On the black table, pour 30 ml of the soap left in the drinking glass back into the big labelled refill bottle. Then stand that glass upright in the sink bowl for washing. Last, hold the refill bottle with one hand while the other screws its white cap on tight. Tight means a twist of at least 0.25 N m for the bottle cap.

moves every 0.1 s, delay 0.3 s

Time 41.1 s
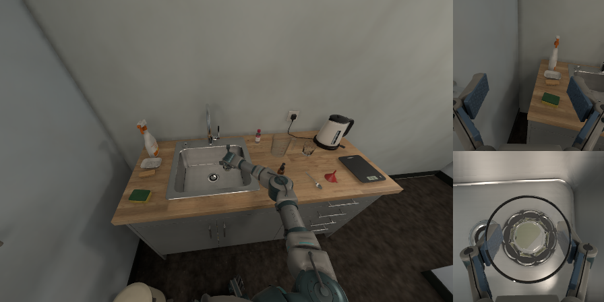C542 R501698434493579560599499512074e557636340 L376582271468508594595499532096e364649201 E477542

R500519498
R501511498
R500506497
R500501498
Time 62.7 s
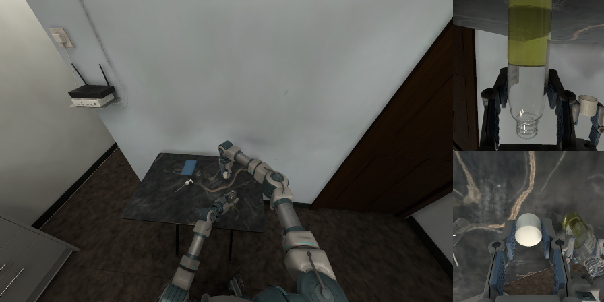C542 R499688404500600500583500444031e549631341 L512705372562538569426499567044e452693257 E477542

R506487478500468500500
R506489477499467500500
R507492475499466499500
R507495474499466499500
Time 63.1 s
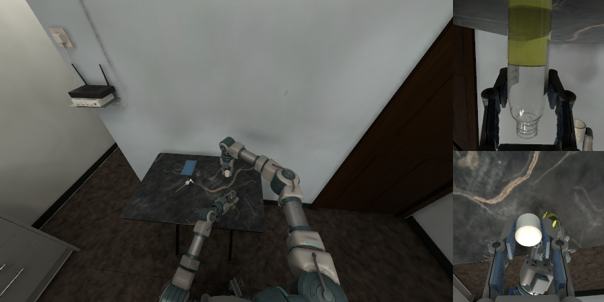C542 R501679397500600501598500482031e558626341 L512705372562538569426499567044e452693257 E477542

R507497473499467500500
R508499472499468500500
R508502472500469500500
R507505473500470500500
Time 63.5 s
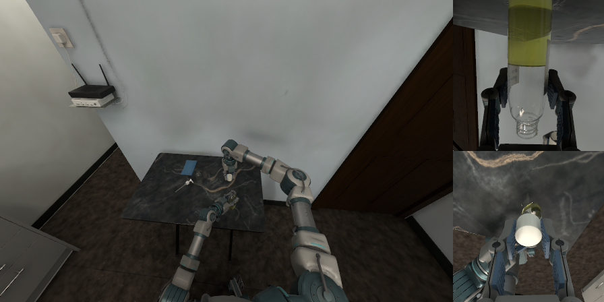C542 R504676387501600501595499532031e568625340 L512705372562538569426499567044e452693257 E477542

R506507477499475500500
R504508482499481500500
R503508488499488500500
R501506492500494500500
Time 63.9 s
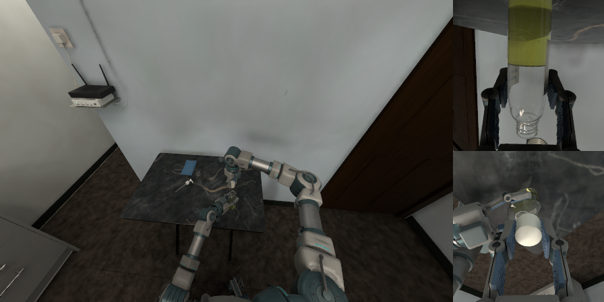C542 R507678375500600501571499570031e577626337 L512705372562538569426499567044e452693257 E477542

R500502496500498500500
hold
hold
hold
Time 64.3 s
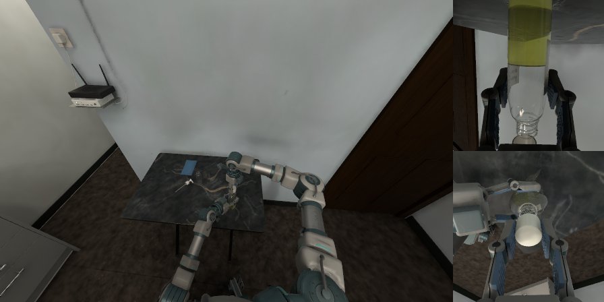C542 R508681371500600500559500581031e580628336 L512705372562538569426499567044e452693257 E477542

hold
R499499500
R498499501
hold
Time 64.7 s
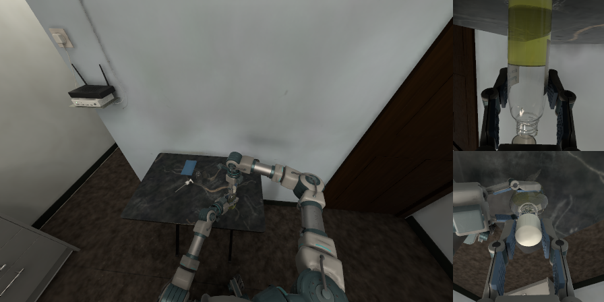C542 R508681371500600500559500581031e580628336 L512705372562538569426499567044e452693257 E477542

hold
hold
R500500499
R499502498
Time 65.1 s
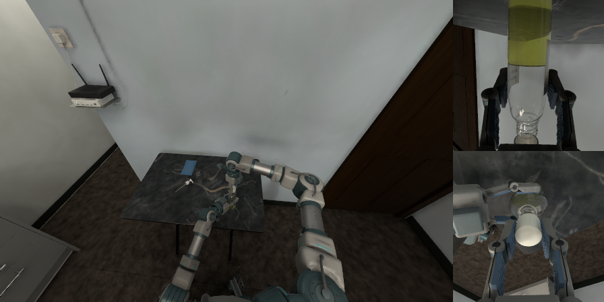C542 R508681372500600500559500581031e580628336 L512705372562538569426499567044e452693257 E477542

R499503498
R499503498
R499503498
R499503498
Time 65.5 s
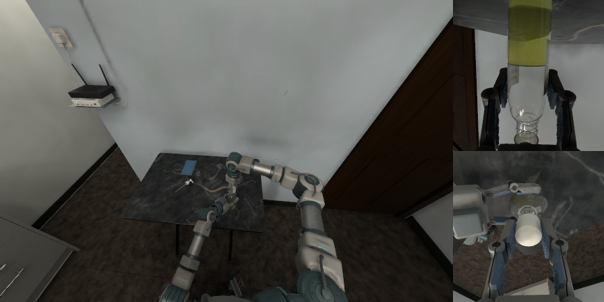C542 R508682372500600500559500581031e580628336 L512705372562538569426499567044e452693257 E477542

R499504499
R500504499
R500504499
R499503498
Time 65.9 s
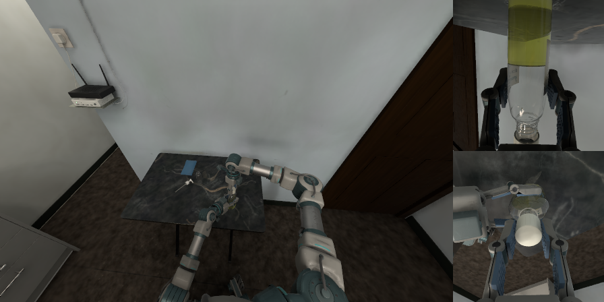C542 R508685372500600500559500581031e580629336 L512705372562538569426499567044e452693257 E477542

R499504498
R499504499
R500504499
R500503499
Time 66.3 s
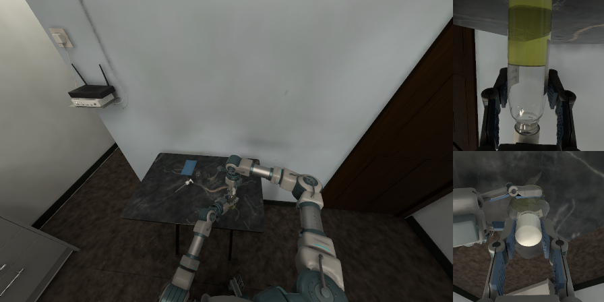C542 R508687372500600500559500581031e580630336 L512705372562538569426499567044e452693257 E477542

R499498499
hold
hold
hold
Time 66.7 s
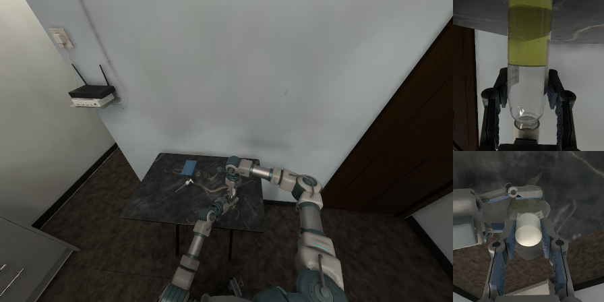C542 R508688372500600500559500581031e579631336 L512705372562538569426499567044e452693258 E477542

hold
hold
hold
R500498499500506500500
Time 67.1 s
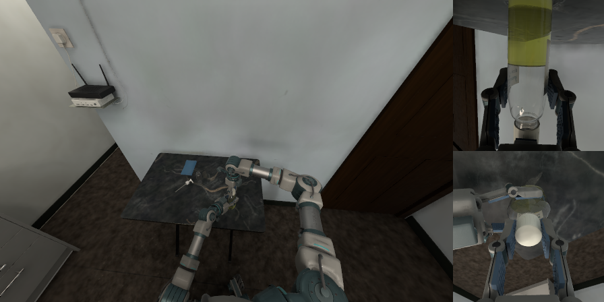C542 R508688372501600500559500581031e579631336 L512705372562538569426499567044e452693257 E477542

R500499499501526500500
R499500499501544500500
R499501499500552500500
R499501499500553500500
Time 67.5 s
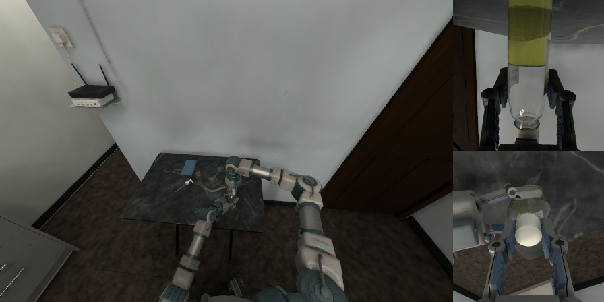C542 R508688372500600500566500575031e579631336 L512705372562538569426499567044e452693257 E477542

R499501499500553500500
R499500499500552500500
R499500499500553500500
R499500498501553500500
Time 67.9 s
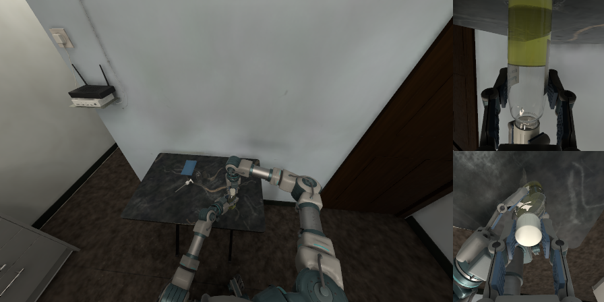C542 R508688372501600500600499509031e579632336 L512705372562538569426499567044e452693258 E477542

R499500498501553500500
R499500499500553501500
R499499499500553501500
R498499499500553500500
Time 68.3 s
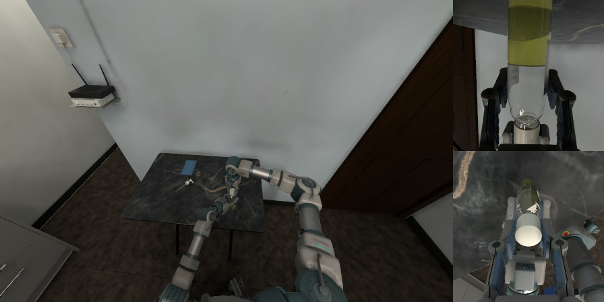C542 R508689372501600500577500436031e579634336 L512705372562538569426499567044e452693258 E477542

R498499499500552500500
R499500499501552501500
R499500499501553501500
R499500499501553501500
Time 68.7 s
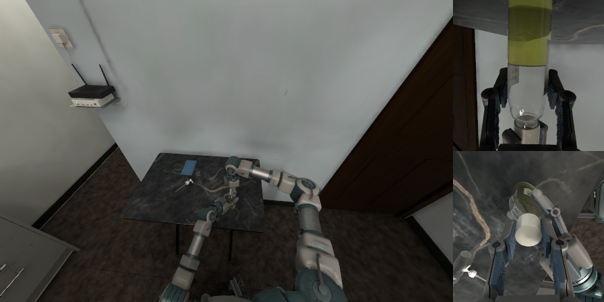C542 R508689372501600500509500400031e579635336 L512705372562538568426500567044e452693258 E477542

R498500500501553501500
R498500500501553501500
R499499500501553501500
R499500500501553501500
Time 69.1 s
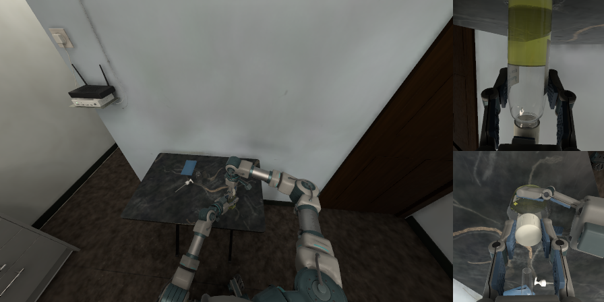C542 R508689372501600500436500423031e579637335 L512705372562538569426499567044e452693258 E477542

R499500500501553500500
R499500500501553500500
R499500500501553501500
R500501500501553501500
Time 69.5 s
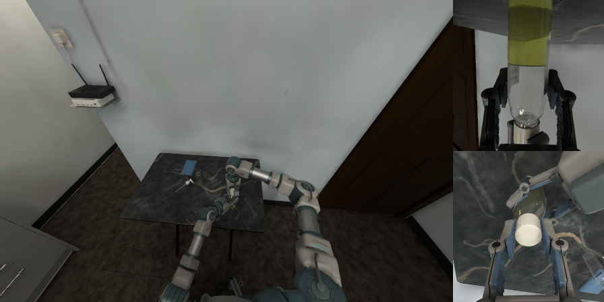C542 R508689372501600500400501491031e579639335 L512705372562538569426499567044e452693258 E477542

R499500500501553500500
R499500500501553500500
R499500500501552500500
R500500500501546500514
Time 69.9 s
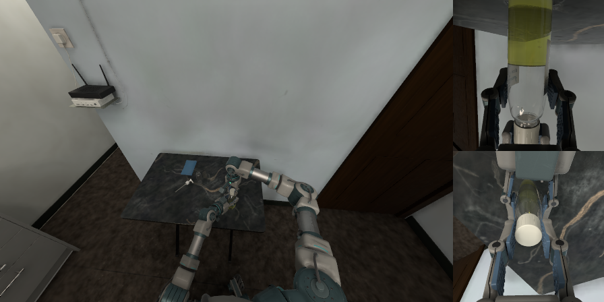C542 R508689372500600500423501564031e578641335 L512705372562538569426499567044e452693258 E477542

R500500500501527500500
hold
R499498498
R499495498500495500500
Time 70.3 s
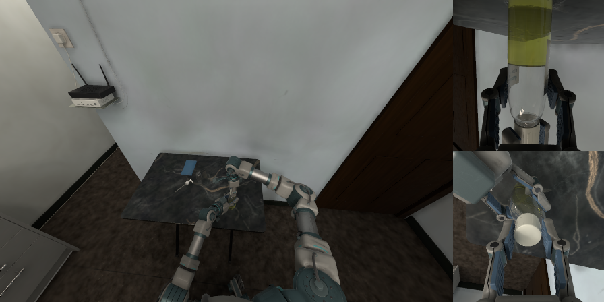C542 R508689372501600500482500598041e578643334 L512705372562538569426499567044e452693258 E477542

R500494498500479500500
R500495499500465501500
R500497499500459501500
R499498498500458500500
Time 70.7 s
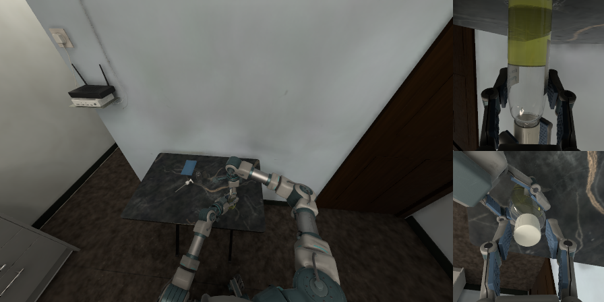C542 R508689372500600500479500598045e578644334 L512705372562538569426499567044e452693257 E477542

R499498498500458500500
R499498499500463500460
R500498499501479500460
R500498498501493500460
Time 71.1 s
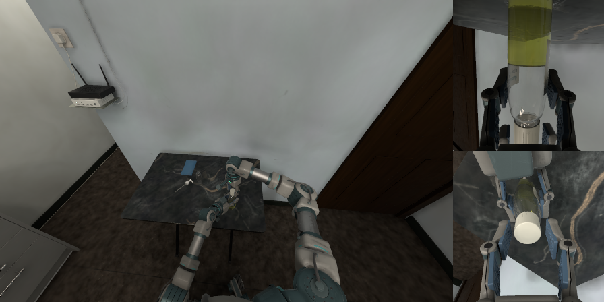C542 R508688372500600500427500568045e578642334 L512705372562538569426499567044e452693257 E477542

R499498499500499500490
R499499499500500500490
R499500499500500500490
R499502499
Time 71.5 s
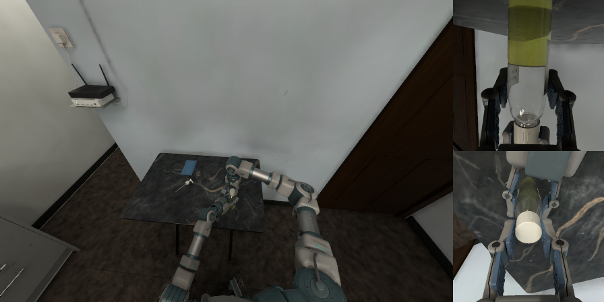C542 R508688372500600500411500546031e579641334 L512705372562538569426499567044e452693257 E477542

hold
hold
hold
R499502499500507500500
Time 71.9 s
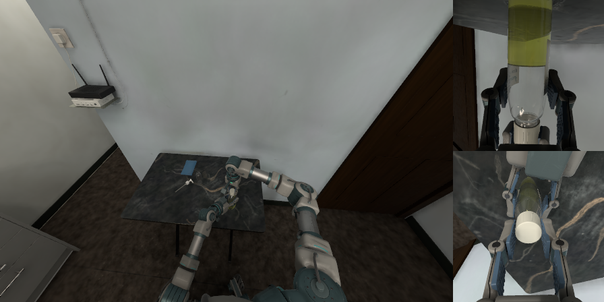C542 R508688372501600500411501546031e578641335 L512705372562538569426500567044e452693258 E477542

R499501499500526500500
R499501499500541500500
R499501499500539500500
R499501499500532500500
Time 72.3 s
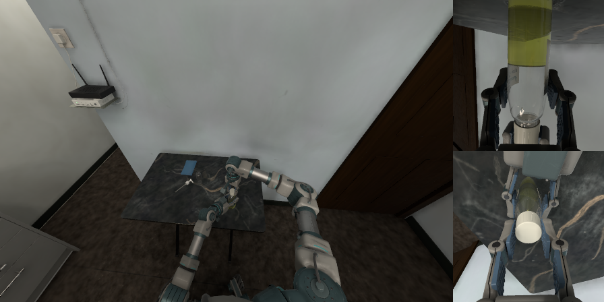C542 R508688372501600500415501553031e578641335 L512705372562538569426500567044e452693258 E477542

R499501499500528501500
R499500499500525501500
R499500499500516500500
R500500500501507500500
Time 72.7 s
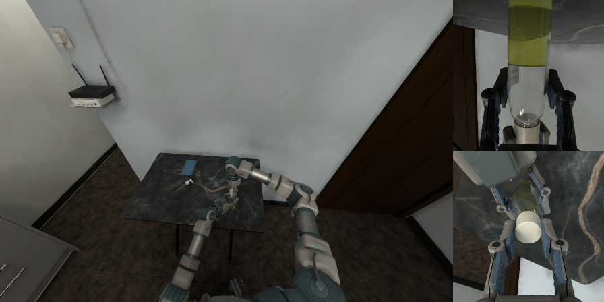C542 R508688372501600500454500589031e578643335 L512705372562538568426500567044e452693258 E477542

hold
hold
R500500500501508500500
R500500500500516500500
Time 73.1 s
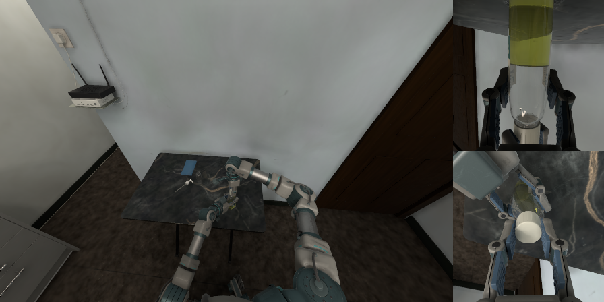C542 R508688372500600500471500596031e578644334 L512705372562538569426499567042e452693258 E477542

R500500500501519500500
R500500500501519499500
R500500500501520499500
R500500501501519500500
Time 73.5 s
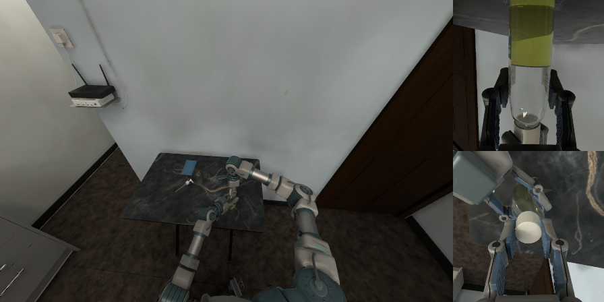C542 R508688372500600499484501599031e578644334 L512705372562538568426499568042e452693258 E477542

R501500501501513500500
hold
R499498499500497500500 L500498499500500500500
R499498499500497500500
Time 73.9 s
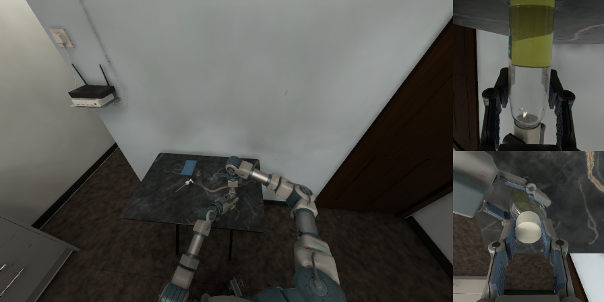C542 R508688371500600499507501600031e578645334 L512705372563538568427499568043e452693258 E477542

R499498498
hold
hold
R500498498500500500531 L499498498500500500536
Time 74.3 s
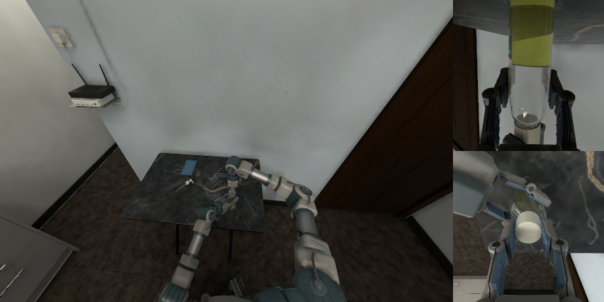C542 R508688371500600499506501600031e577645334 L512705372563538568427500568042e452692258 E477542

hold
hold
hold
hold
